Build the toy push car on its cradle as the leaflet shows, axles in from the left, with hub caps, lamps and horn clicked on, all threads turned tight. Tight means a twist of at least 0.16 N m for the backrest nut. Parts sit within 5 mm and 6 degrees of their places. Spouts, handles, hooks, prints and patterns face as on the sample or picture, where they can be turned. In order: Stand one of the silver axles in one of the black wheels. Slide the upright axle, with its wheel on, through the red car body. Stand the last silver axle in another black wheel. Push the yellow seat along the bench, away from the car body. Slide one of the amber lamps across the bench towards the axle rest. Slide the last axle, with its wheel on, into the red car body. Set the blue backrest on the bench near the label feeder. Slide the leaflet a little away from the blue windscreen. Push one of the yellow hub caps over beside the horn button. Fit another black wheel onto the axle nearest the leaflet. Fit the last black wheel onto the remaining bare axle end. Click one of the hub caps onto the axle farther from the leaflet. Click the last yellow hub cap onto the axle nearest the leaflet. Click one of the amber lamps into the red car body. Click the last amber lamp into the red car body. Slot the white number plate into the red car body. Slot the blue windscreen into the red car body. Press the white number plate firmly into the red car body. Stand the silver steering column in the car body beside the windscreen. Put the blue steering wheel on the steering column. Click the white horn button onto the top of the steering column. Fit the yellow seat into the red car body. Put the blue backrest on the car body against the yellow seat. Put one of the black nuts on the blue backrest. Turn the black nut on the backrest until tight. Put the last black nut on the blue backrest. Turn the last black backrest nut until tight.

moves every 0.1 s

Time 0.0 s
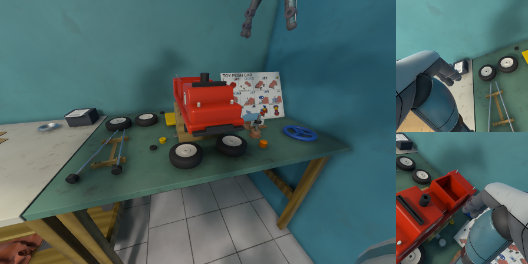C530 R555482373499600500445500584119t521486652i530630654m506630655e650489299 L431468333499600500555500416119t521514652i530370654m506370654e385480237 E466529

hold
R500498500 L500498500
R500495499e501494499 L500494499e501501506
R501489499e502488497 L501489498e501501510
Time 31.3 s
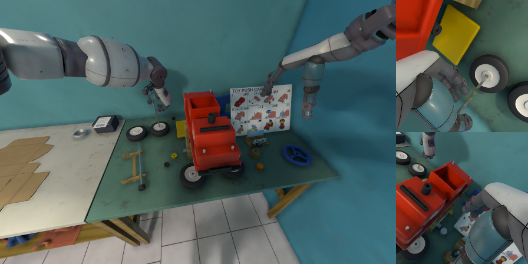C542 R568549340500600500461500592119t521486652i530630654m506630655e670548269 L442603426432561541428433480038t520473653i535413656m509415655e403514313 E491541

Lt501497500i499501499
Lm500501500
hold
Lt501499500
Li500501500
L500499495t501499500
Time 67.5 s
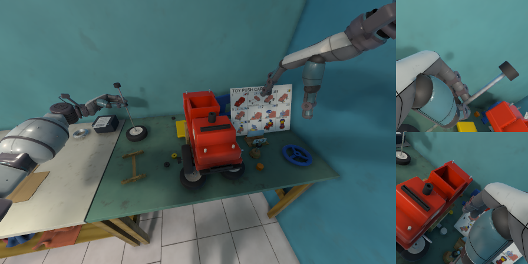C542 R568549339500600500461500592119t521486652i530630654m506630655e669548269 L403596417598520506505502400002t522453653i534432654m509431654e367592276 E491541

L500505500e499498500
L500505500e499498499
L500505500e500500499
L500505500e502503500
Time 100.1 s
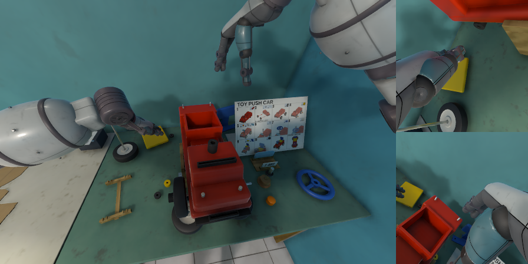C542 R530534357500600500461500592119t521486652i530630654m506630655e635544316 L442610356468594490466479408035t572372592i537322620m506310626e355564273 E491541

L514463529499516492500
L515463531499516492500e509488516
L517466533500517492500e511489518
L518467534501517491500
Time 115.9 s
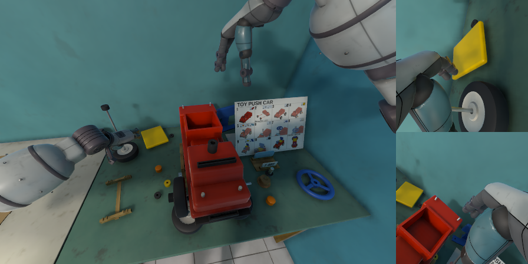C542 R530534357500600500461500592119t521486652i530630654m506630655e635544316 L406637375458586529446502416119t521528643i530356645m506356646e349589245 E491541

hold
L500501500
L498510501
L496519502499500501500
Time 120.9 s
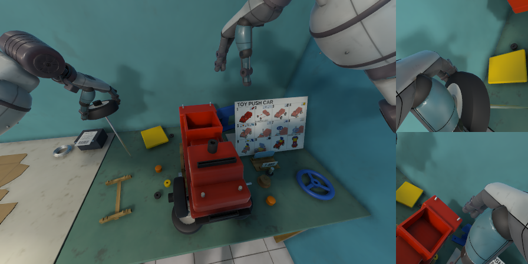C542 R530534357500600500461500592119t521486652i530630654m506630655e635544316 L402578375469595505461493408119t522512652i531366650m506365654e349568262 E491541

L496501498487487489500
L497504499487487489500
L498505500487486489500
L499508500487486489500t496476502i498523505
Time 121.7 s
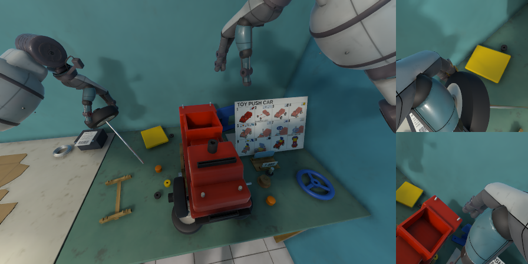C542 R530534357500600500461500592119t521486652i530630654m506630655e635544315 L402585373507593463492464407119t521511652i531366650m506365654e356570272 E491541

L501518500487487489500
L502519500487487490500
L502519501487487490500t497478502i498524506m502524502
L502518502487487490500e506508505
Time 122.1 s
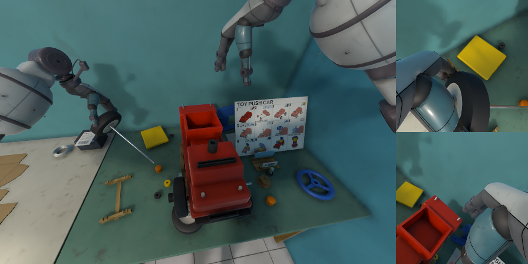C542 R530534357500600500461500592119t521486652i530630654m506630655e635544315 L404593373529581450502447415119t521511652i531366650m506365654e359575274 E491541

L502519501487486489500e505508504
L503520501487486490500
L503520501486487490500e504506502
L503520501486487490500e501500501
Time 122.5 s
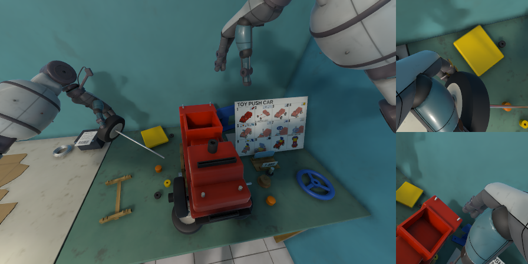C542 R530534357500600500461500592119t521486652i530630654m506630655e635544316 L406601373551564443509430429119t521511652i531365650m506365654e361578276 E491541

L501520500486487490500e502503501
L500520500485487491500e505509502
L499521500485488491500e507512504
L498521500484488491500
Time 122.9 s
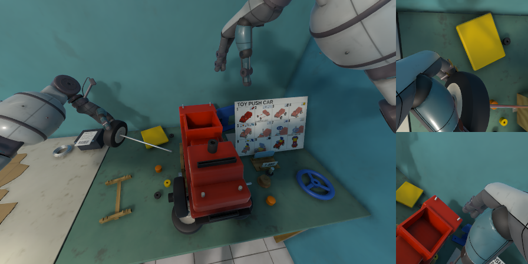C542 R530534357500600500461500592119t521486652i530630654m506630655e635544316 L407607373567546442510417446119t521511652i531365650m506365654e362581277 E491541

L497520499484488491500t497479502i497525506m502525502
L498521498484488492500e503504502
L497521498484489492500e502502501
L495519498484489491500e504506502
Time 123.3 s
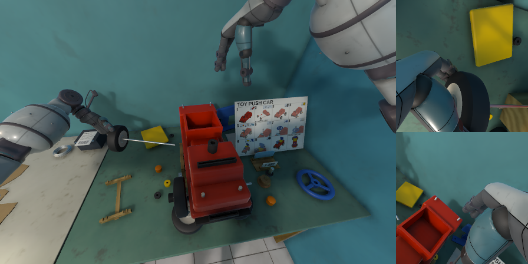C542 R530534357500600500461500592119t521486652i530630654m506630655e635544315 L407616373583521448506404471119t521511652i530365650m506365654e365584278 E491541

L495522498484489491500e507512501
L496520498484489492500
L499517498486490493500
L505513499490493495500
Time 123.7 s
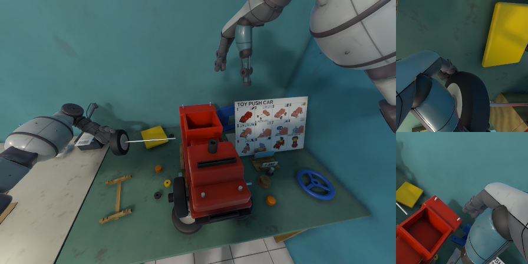C542 R530534357500600500461500592119t521486652i530630654m506630655e635544315 L405624372591500459497400494119t522511652i530365650m506365654e367589278 E491541

L510506501494496497500
L509502501
hold
L501499500500500499500t497480502i497526506m503526503
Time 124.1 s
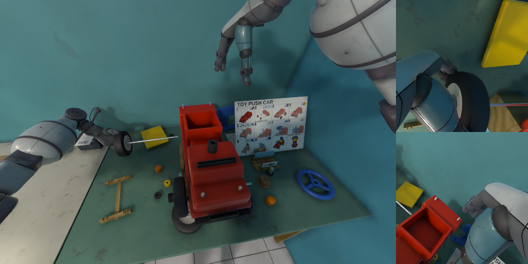C542 R530534357500600500461500592119t521486652i530630654m506630655e635544315 L408626373593495463495400500119t522511652i530365650m506365654e368591278 E491541

hold
hold
hold
L505497503500501501500
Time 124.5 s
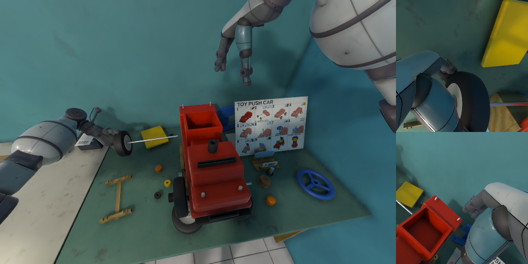C542 R530534357500600500461500592119t521486652i530630654m506630655e635544315 L408626373593495463494400500119t522511652i530365650m506365654e369591278 E491541

L509495505
L509496504
hold
hold
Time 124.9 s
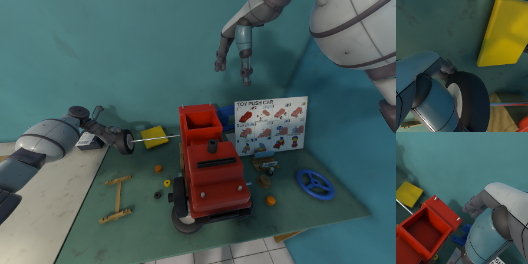C542 R530534357500600500461500592119t521486652i530630654m506630655e635544315 L411625374592496462495400500119t522511652i530365650m506365654e370591280 E491541

hold
hold
hold
L501500500500501500500
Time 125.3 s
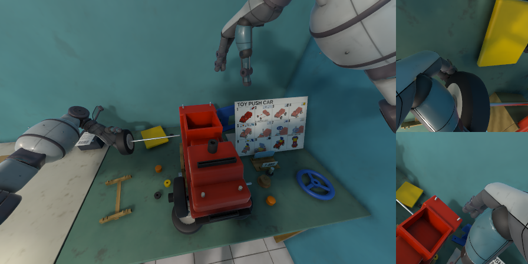C542 R530534357500600500461500592119t521486652i530630654m506630655e635544315 L411625374592496462495400500119t522511652i530365650m506365654e370591280 E491541

L503500501
L504500502
L504500501
L505499501
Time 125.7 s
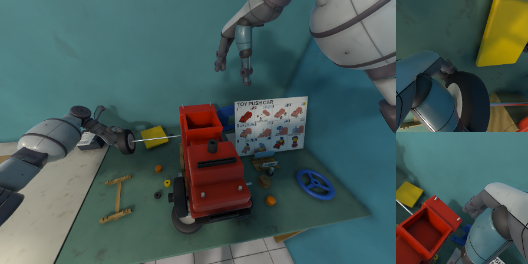C542 R530534357500600500461500592119t521486652i530630654m506630655e635544315 L413625374592496461495400500119t522511652i530365650m506365654e370591281 E491541

L506499501
L507499501
L508500501
L509500501
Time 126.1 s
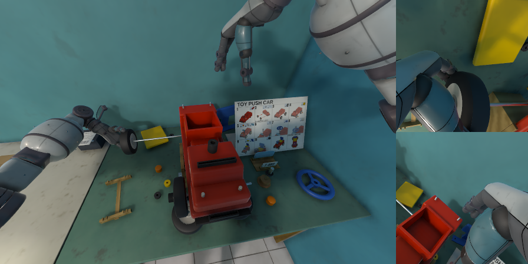C542 R530534357500600500461500592119t521486652i530630654m506630655e635544315 L416625375592496461495400500119t522511652i530365650m506365654e371592281 E491541

L508500501
L505499501
hold
hold
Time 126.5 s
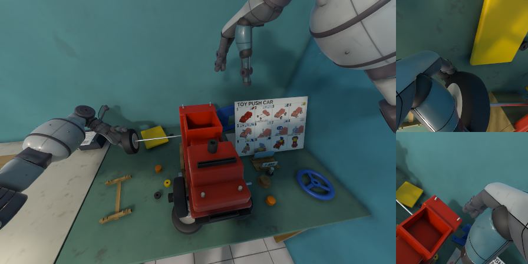C542 R530534357500600500461500592119t521486652i530630654m506630655e635544315 L417625375592496461495400500119t522511652i530365650m506365654e371592281 E491541

Lt496479502i497527506
hold
hold
hold
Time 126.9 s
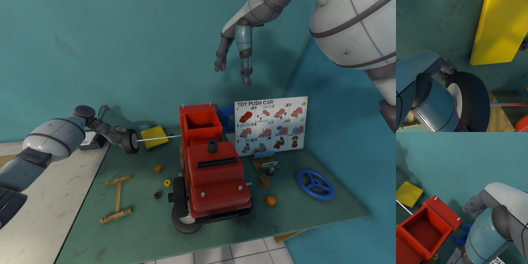C542 R530534357500600500461500592119t521486652i530630654m506630655e635544315 L417625375592496461495400500119t522511652i530365650m506365654e371592281 E491541

hold
hold
hold
hold
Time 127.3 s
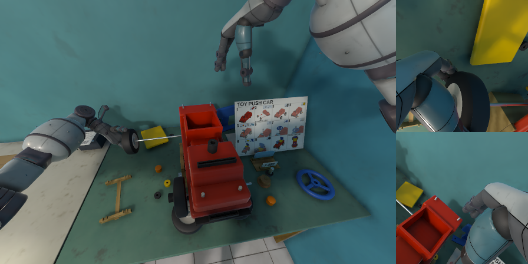C542 R530534357500600500461500592119t521486652i530630654m506630655e635544315 L417625375592496461495400500119t522511652i530365650m506365654e371592281 E491541

hold
hold
hold
hold
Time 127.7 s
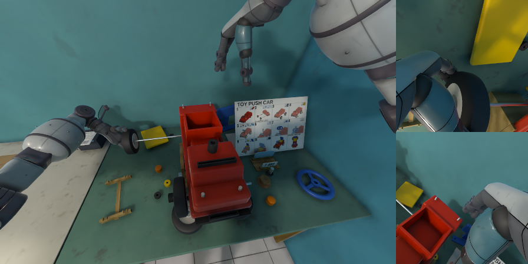C542 R530534357500600500461500592119t521486652i530630654m506630655e635544315 L417625375592496461495400500119t522511652i530365650m506365654e371592281 E491541

hold
hold
hold
hold
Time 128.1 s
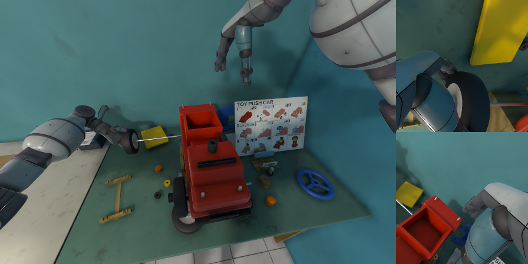C542 R530534357500600500461500592119t521486652i530630654m506630655e635544315 L417625375592496461495400500119t522511652i530365650m506365654e371592281 E491541

hold
hold
hold
hold
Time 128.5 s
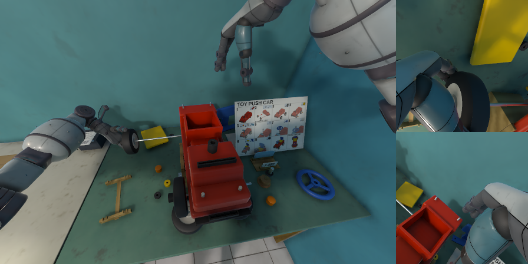C542 R530534357500600500461500592119t521486652i530630654m506630655e635544315 L417625375592496461495400500119t522511652i530365650m506365654e371592281 E491541

L510500502500500499500
L521500504500500498500
L528500505500500498500
L529499505501500498500e506505504
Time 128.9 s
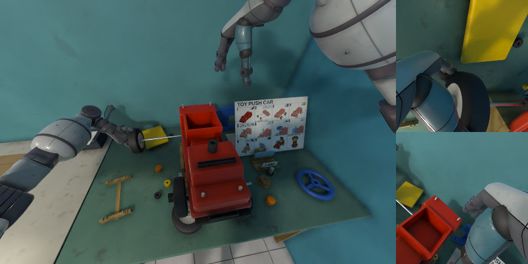C542 R530534357500600500461500592119t521486652i530630654m506630655e635544315 L426625377592494461494400500119t522511652i530365650m506365654e374594282 E491541

L531500506501500497500e507505504
L533499506501500496500
L535499506500499495500
L536499506500499495500
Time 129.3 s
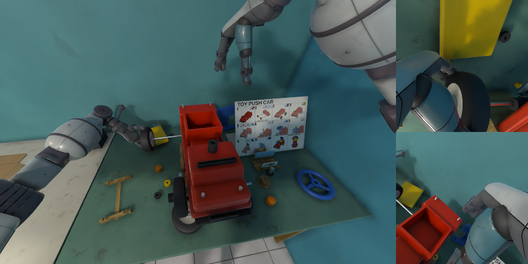C542 R530534357500600500461500592119t521486652i530630654m506630655e635544315 L440625379592492461491400500119t524511652i529365650m505365654e377596284 E491541

L536499506501499494500t494478502i498528506m504525502
L536498506
L536499505
L535499505
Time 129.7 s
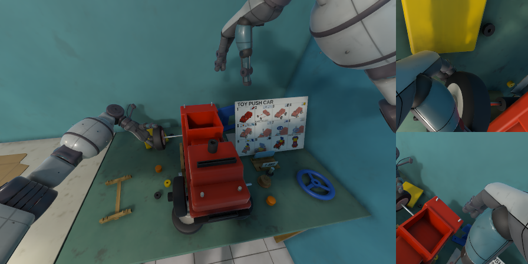C542 R530534357500600500461500592119t521486652i530630654m506630655e635544315 L454625382592492461491400499119t525511652i528365650m505365654e383599288 E491541

L529499504500499497500
L524499503500499499500t491478502i500528506m505524502e506500505
L517499502500499501500e503498504
L512499502500499503500
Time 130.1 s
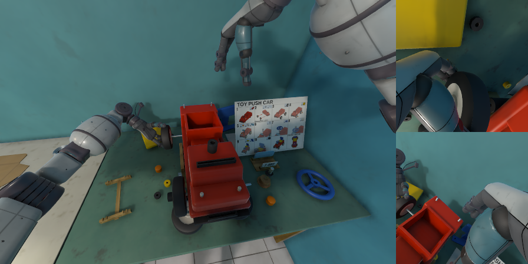C542 R530534357500600500461500592119t521486652i530630654m506630655e635544315 L463625383592496461495400500119t522511652i531366650m507365654e386598291 E491541

L510499501499499503500
L508499501499499503500
hold
L501500500500500501500
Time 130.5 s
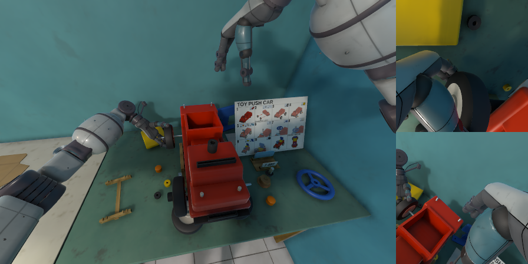C542 R530534357500600500461500592119t521486652i530630654m506630655e635544315 L466625384592499462499400500119t521511652i531366650m507365654e387598292 E491541

hold
hold
hold
hold
Ri499500500m500492500
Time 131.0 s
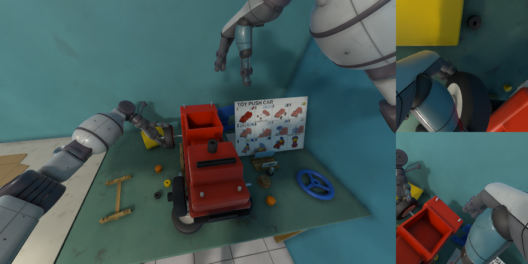C542 R530534357500600500461500592119t521486652i530630654m506630655e635544316 L466625384592499461500400500119t521511652i531366650m507365654e387598292 E491541

Ri496500500m500468494 Lt497478502i496527506
Ri493500499m501438471
Ri493500499m502435445
hold
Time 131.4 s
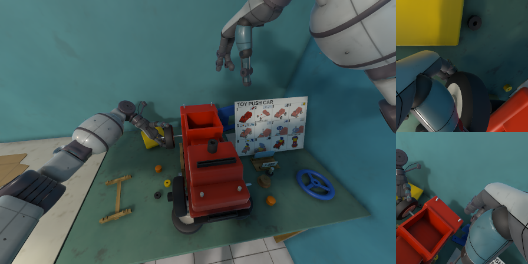C542 R530534357500600500461500592093t521486652i524629653m507570628e635544316 L466625384592499461500400500119t521511652i531366650m507365654e387598292 E491541

Rm502485471
Rm501497491
Rm501499493
hold
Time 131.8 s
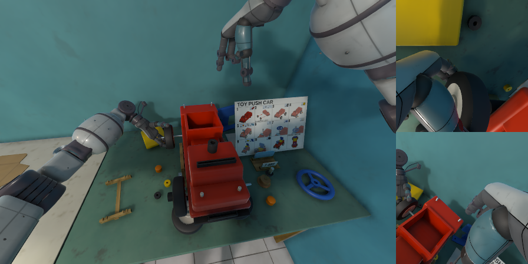C542 R530534357500600500461500592085t521486652i522629653m509554597e635544315 L466625384592499461500400500119t521511652i531366650m507365654e387598292 E491541

Rm500500496
Lt498478503m502524503
hold
hold
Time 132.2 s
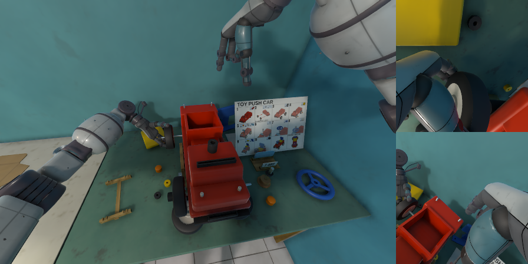C542 R530534357500600500461500592085t521486652i522629653m509554593e635544316 L466625383592499461500400500119t522512652i531366650m507365654e387598292 E491541

L500499500500500499500
hold
hold
hold
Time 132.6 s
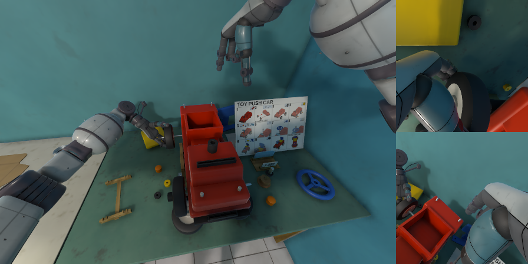C542 R530534357500600500461500592085t521486652i522629653m509555593e635544315 L466625383592499461499400501119t522512651i531367650m507366655e387598292 E491541

R501506507t500502501i500491502 L500500500500500501500t498484503i497520505m502518502
R502512516501499499500t500505501i500488502 Lt499494501i499507502m501506501
R503520526502499499500t500508501i500486501 Lt500501500i500499500m500499500
R504524533502499499500t500510501i500488500
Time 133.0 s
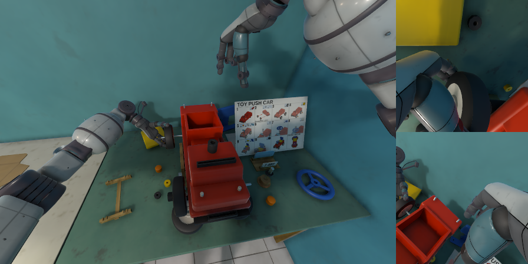C542 R531539363501600501460499592076t521490653i522617655m509554593e635547315 L466625384592499461500400500119t522513651i531364650m507364654e387598292 E491541

R504528537502498498500t500512501i500489500 Li500501500m500500499
R504528537503498498500i500490500 L499500500t500499501i500501500m500500499
R504529537503498498500i500489500 L492500498t500501500i500499498m500498498
R505529538503498499500t500502498i500489500e501512498 L484500497500500501500t500504499i499493495m500495496
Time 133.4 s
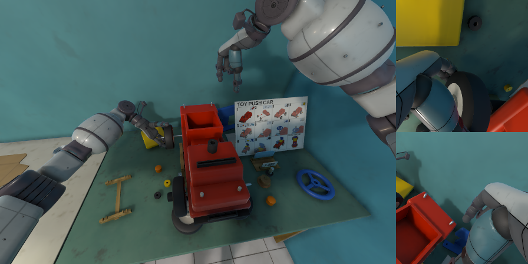C542 R532550379504600504458498591057t522502654i522604654m509554593e635553315 L465625383592499461500400500119t522518651i531363649m506362653e386598292 E491541

R504529538504498499500t500505499i500489500 L477501496t500509495i498487490m500493493
R504528538504499498500t500508499i500489500 L475500495t499514491i498484487m500491491
R504529538503499498500t500510500i501489500 L478500496t498511492i499489491m499494494
R504528538503498499500t500511500i500496500 L485500497t496504496i500495497m499498498
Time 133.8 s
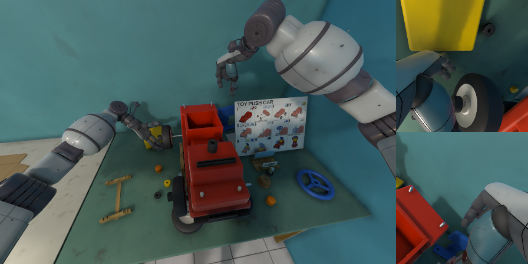C542 R535562395506600507456496589042t522510653i522590654m509554593e634558316 L455625382592500462500400500119t521530643i529348636m506354644e382596289 E491541

R504529538503498499500t499511500i500496500 Lt500499499i500500501m499501501
R504529538504498498500t500512500i500497500 Lt501498501i500502503
R504529538504498498500t500511500e492509504 L500500500i500503503
R504528538504498499500t500511500e492508504 Li500503503
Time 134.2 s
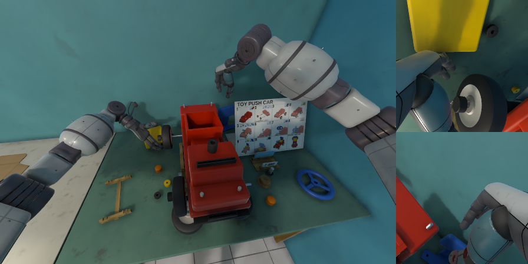C542 R536574411508599511453494588027t521523653i522586655m509554593e630563317 L454625381592500461501400500119t521529643i529348638m505355645e381596288 E491541

R504528538503499499500t500502500i500496500m500500499 Li500503502m500501500
R504529537503499498500t501511498i502485497m500500497 Li500503502
R503527536503498498500t500501500i500500501m499500500 Li500503502
R503525532503498499500t500502500i500501500m500500501 Li501503503
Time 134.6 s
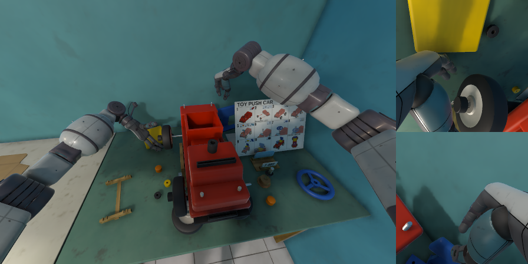C542 R538586427510599514450493587013t522532652i524577653m508554591e625567320 L453625381592500461501400500119t521528644i529352641m505356645e381596288 E491541

R503526523503499499500i499508502 Li501503503
R502528514i499504500 Li500503503
R501528507e501510497
R501526503e502507497
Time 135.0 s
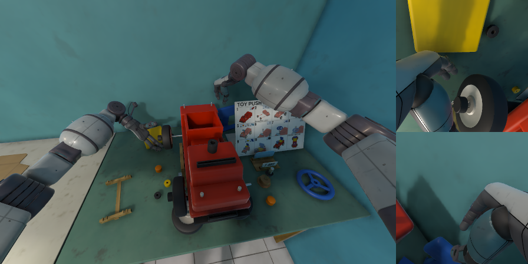C542 R539596434511598516450492586018t522531653i523584655m509554593e622572321 L453625381592500461501400500119t521528644i530355644m505356645e381596288 E491541

R501522501e502508496 Li500501500
R501515501
R500508500
R500503500
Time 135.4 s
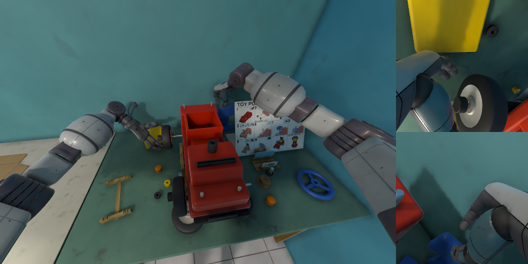C542 R539604435511598516450491586019t522531653i522585655m509554593e623574320 L453625381592500461501400500119t521528644i530356645m505356645e381596288 E491541

hold
hold
R498506503498501503500
R497513506496502505500
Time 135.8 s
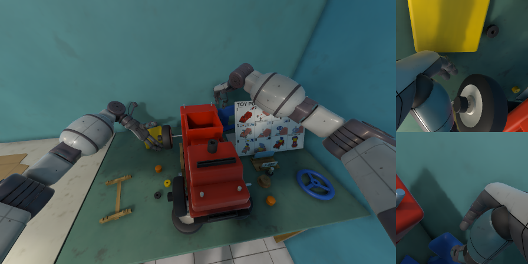C542 R539605435509598516450491586019t522531653i522585655m509554593e622575320 L453625381592500461500400500119t521528644i530356644m505356645e381596288 E491541

R497519506497501504500
R498519504498501503500
R499518502
R500515501
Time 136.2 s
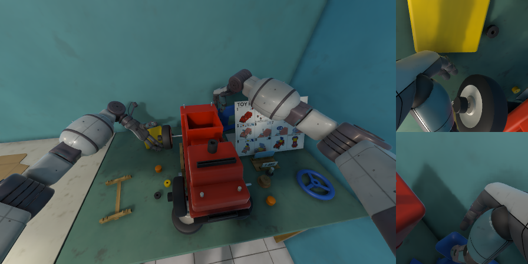C542 R538613437505599512452492587019t522531653i522585655m509554593e620578320 L453625381592500461501400501119t521528643i530356644m505356645e381596288 E491541

R500513500
R500510500
R500506500
hold
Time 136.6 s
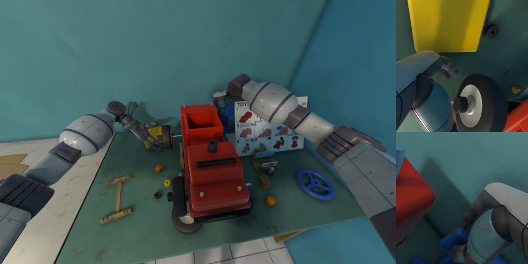C542 R538617437505599512452492587019t522531653i522585655m509554593e620580320 L453625381592500461501400500119t521528643i530356644m505356645e381596288 E491541

R500500500
hold
Rt500502500i500499500
Rt500505500i501495500
hold
Rt500504500i501495500
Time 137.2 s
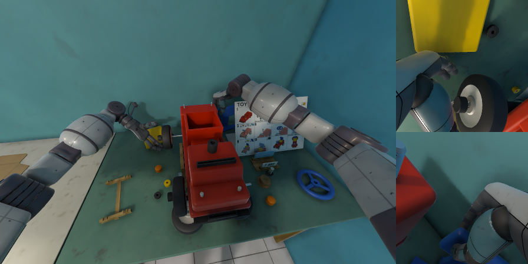C542 R538617437505599512452492587013t522534653i523582655m509554593e620580320 L453625381592500461500400500119t521528643i530356644m505356645e381596288 E491541

Rt499503500i500496500
Rt499503500i500496500
Rt500503500i500496500
Rt500499500i500499500
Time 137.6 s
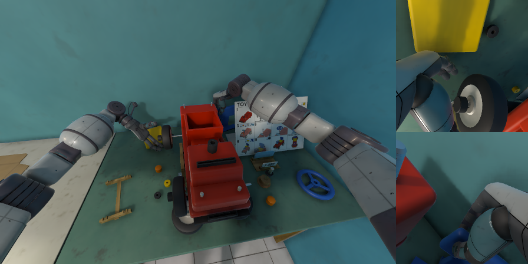C542 R538617437505599512452492587009t521537653i523578655m509554593e620580320 L453625381592500461500400500119t521528643i530356644m505356645e381596288 E491541

Rt501508498i501492498m500500498
Rt502518495i503483494m500499496
Rt503526492i504476491
Rm500500496
Ri504477491m500500496
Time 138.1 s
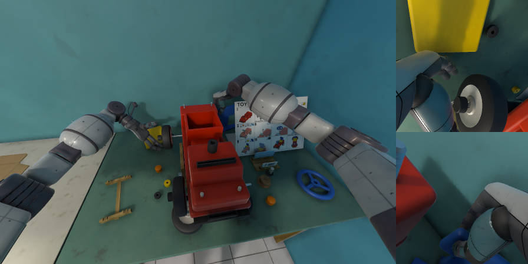C542 R538617437505599512452492588006t521539653i524576654m509554589e620580320 L453625381592500461500400500119t521528643i530356644m505356645e381596288 E491541

Rm500500496
Rm500500496
Rm500500496
R495500497
